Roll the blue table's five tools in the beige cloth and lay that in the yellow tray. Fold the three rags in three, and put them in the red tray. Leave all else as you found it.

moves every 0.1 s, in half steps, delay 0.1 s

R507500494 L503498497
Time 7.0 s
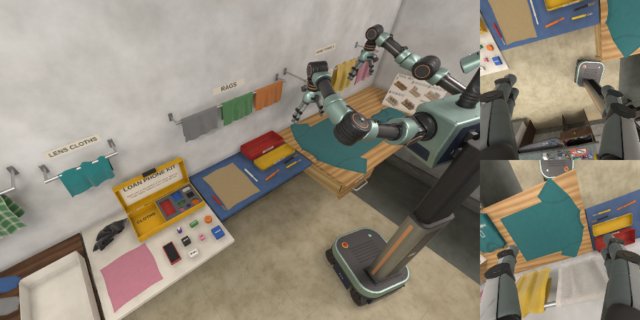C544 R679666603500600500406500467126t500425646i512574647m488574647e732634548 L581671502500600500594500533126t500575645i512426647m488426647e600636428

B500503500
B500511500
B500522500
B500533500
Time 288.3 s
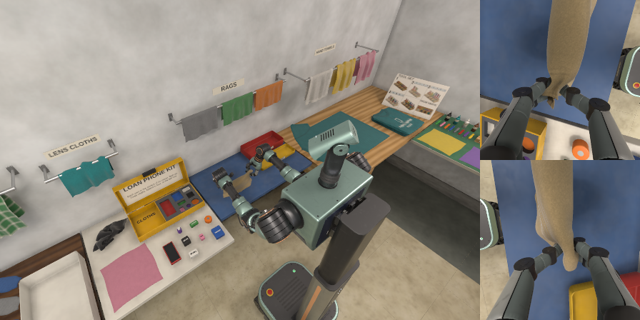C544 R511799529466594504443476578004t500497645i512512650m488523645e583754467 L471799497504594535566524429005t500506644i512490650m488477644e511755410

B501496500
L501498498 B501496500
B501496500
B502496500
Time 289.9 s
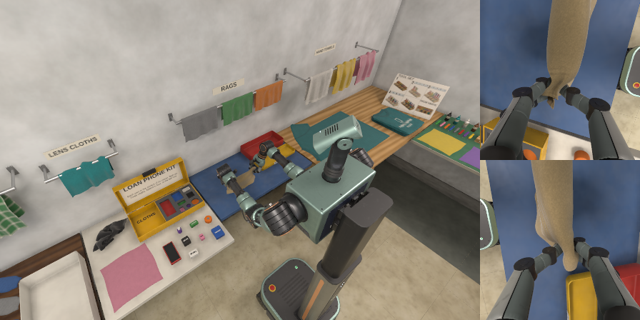C544 R517800536466594504443477579004t500497645i512512650m488523645e588754474 L476799504505594535566524428005t500506644i512490650m488477644e516756417

B501495499
B502495499
B502496500
B501496500
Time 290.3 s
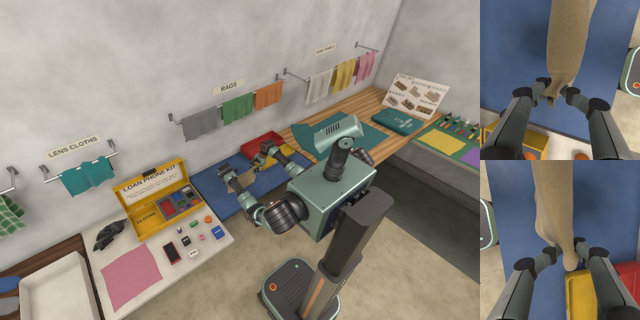C544 R518799538466594504443476579004t500497645i512512650m488523645e589754475 L478799506505594535565524428005t500506644i512490650m488477644e518756419

B501496500
B501496499
B501496500
B501497500
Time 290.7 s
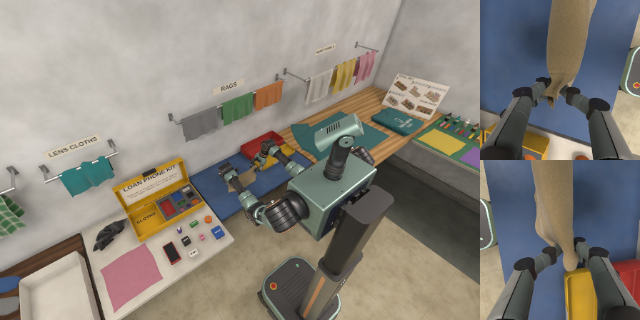C544 R519799539466594504443476579004t500497645i512512650m488523645e591754477 L479799508505594535565524428005t500506644i512490650m488477644e519756420

B501497500
hold
B501498500
hold
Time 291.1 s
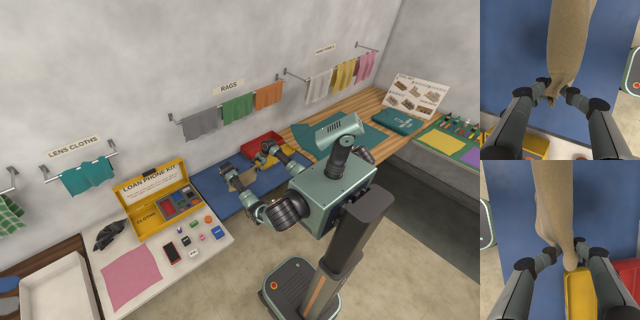C544 R520799540466594504443476579004t500497645i512512650m488523645e591754477 L479799509505594535565524428005t500506644i512490650m488477644e519756421

B500498500
hold
hold
hold
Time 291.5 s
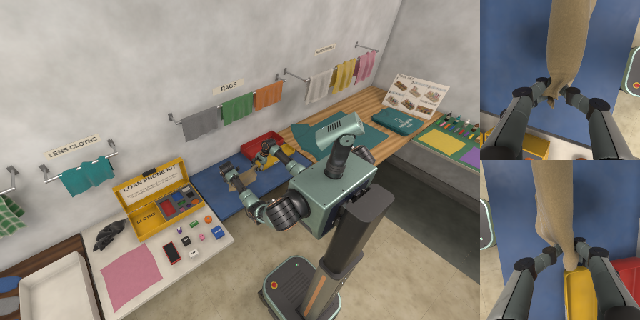C544 R520799540466594504443476579004t500497645i512512650m488523645e592754478 L480799509505594535565524428005t500506644i512490650m488477644e520756422

hold
B501499500
hold
B501498499
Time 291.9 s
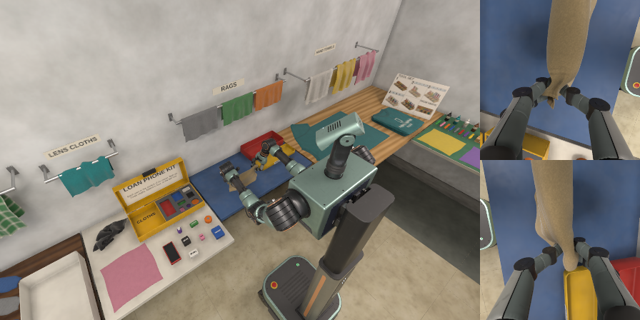C544 R520799540466594504443476579004t500497645i512512650m488523645e592754478 L480799509505594535565524428005t500506644i512490650m488477644e520756422

B501498499
B501497500
B501497500
B501496500
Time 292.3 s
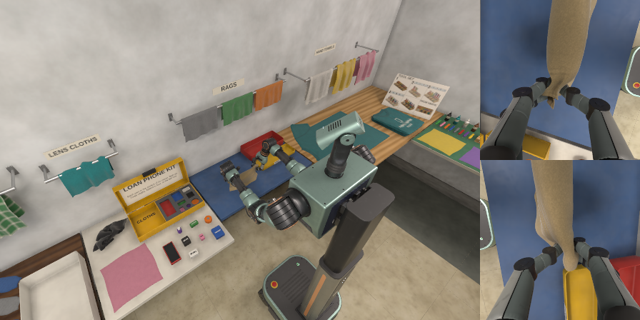C544 R521799541466594504443476579004t500497645i512512650m488523645e592754479 L480799510505594535565524428005t500506644i512490650m488477644e521756423

B501496500
B501496500
B501496499
B501495499
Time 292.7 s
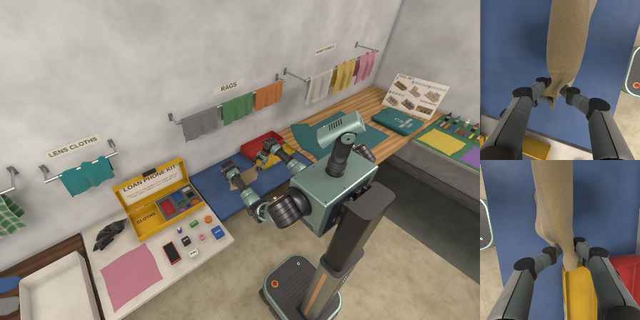C544 R522799543466594504443476579004t500497645i512512650m488523645e594754480 L482799512505594535565524428005t500506644i512490650m488477644e522756424

B501495500
B502495500
B502495500
B502495499
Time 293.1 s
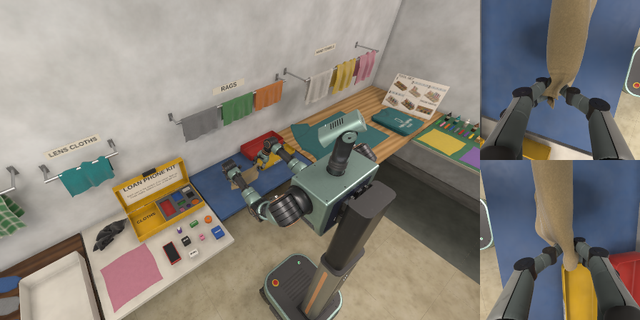C544 R524799545466594504443476579004t500497645i512512650m488523645e595754482 L483799514505594535565524428005t500506644i512490650m488477644e523756426

B501495499
B501495499
B501494500
B502494500
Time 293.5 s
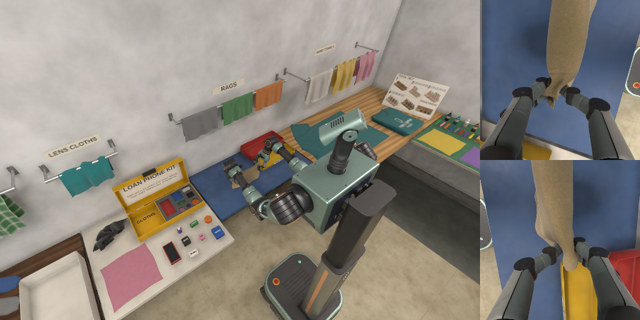C544 R526799547466594504444476579004t500497645i512512650m488523645e597754484 L485799516505594535565524428005t500506644i512490650m488477644e525756428

B502495500
B502495499
B501495499
B501495500
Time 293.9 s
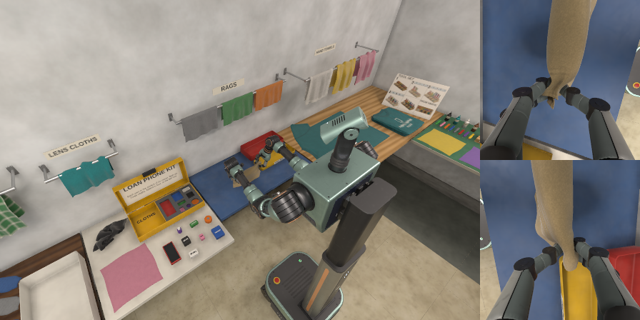C544 R527800549466594504444477579004t500497645i512512650m488523645e598754486 L486800518505594535565523428005t500506644i512490650m488477644e526756430

B501495500
B502495500
B502496500
B501496500
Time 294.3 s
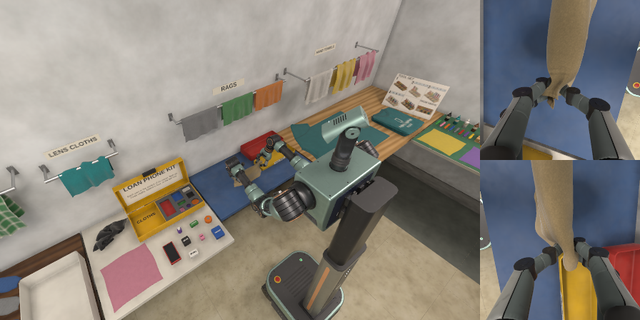C544 R528799551466594504444476579004t500497645i512512650m488523645e599754488 L488799520505594535565524428005t500506644i512490650m488477644e527756432

B501497499
B501497499
B501497500
hold
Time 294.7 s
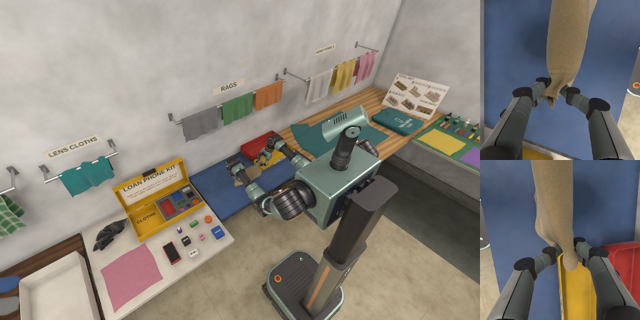C544 R529799552466594504444476579004t500497645i512512650m488523645e600754489 L489799521505594535565524428005t500506644i512490650m488477644e528756433

B500498500
hold
B501499500
hold
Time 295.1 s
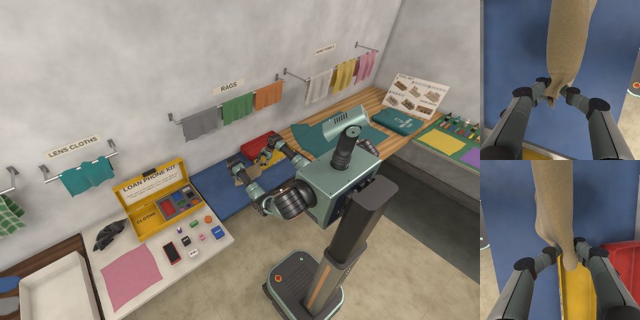C544 R530799552466594504444476579004t500497645i512512650m488523645e601754489 L489799521505594535565524428005t500506644i512490650m488477644e528756433

B500499500
hold
hold
B501499500
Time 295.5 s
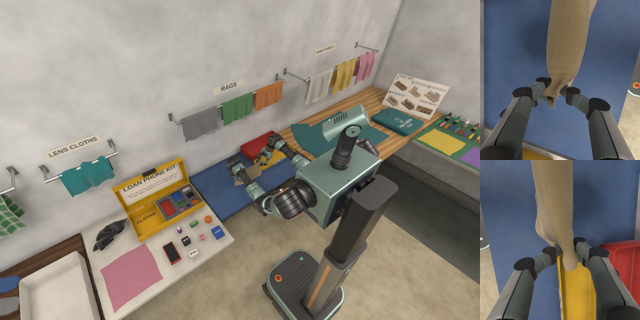C544 R530799552466594504444476579004t500497645i512512650m488523645e601754489 L489799521505594535565524428005t500506644i512490650m488477644e529756434

hold
B501498500
B500498499
B501497499
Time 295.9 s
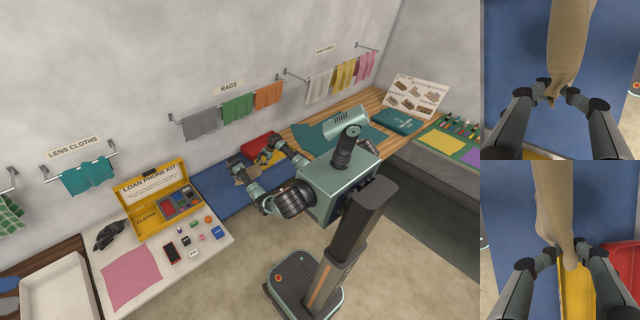C544 R530800553467594504444477579004t500497645i512512650m488523645e601754490 L489800522505594535565523428005t500506644i512490650m488477644e529756434

B501497500
B501496500
B501496500
B501496500
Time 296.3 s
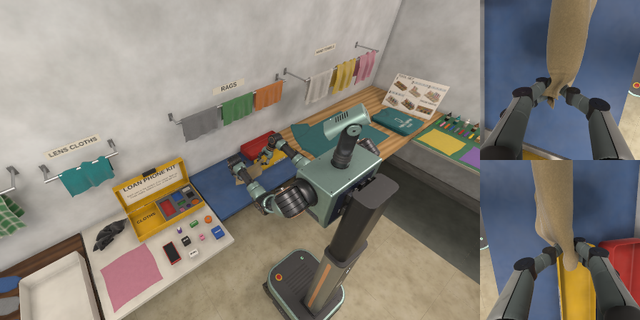C544 R531799554466594504444476579004t500497645i512512650m488523645e602754491 L491799523505594535565524428005t500506644i512490650m488477644e530756436

B501496500
B501495499
B502495499
B502495500
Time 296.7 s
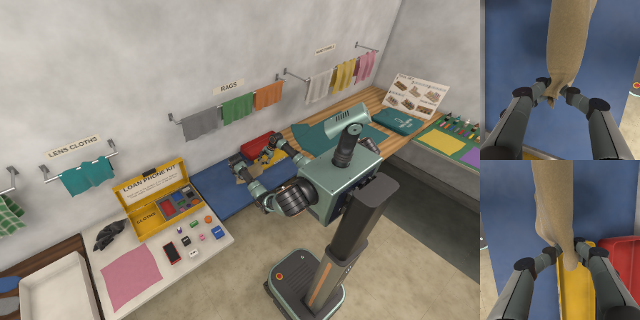C544 R533799556466594504444476579004t500497645i512512650m488523645e604754493 L492799525505594535565524427005t500506644i512490650m488477644e531756437

B502495500
B501495499
B501495499
B501495500
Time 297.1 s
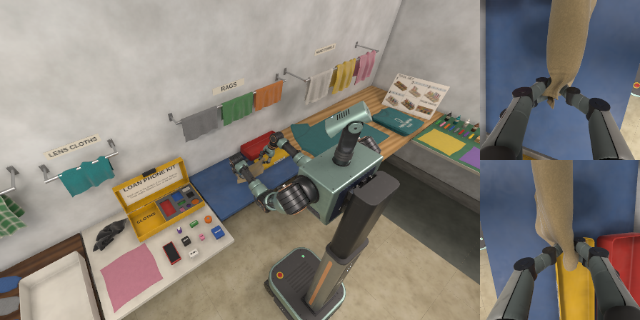C544 R534799558466594504444476580004t500497645i512512650m488523645e605754494 L493799527505594535565524427005t500506644i512490650m488477644e533756439

B502494500
B502494500
B502495499
B502495499
